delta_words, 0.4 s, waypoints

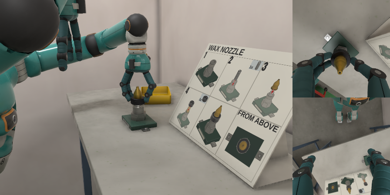R -181 83 649, 0 100 0, -8 0 100, 126, tips 0 -75 146, 12 74 147, -12 74 147. L -31 248 905, -1 100 0, 87 1 -48, 44, tips 0 30 145, 12 -30 146, -12 -31 147. Base. Camera 342, -1 27 96, 100 2 0

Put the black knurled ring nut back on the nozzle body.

R right 0 L away 1 ccw 45 open 4t500502500i500498500m500498500 B500500500
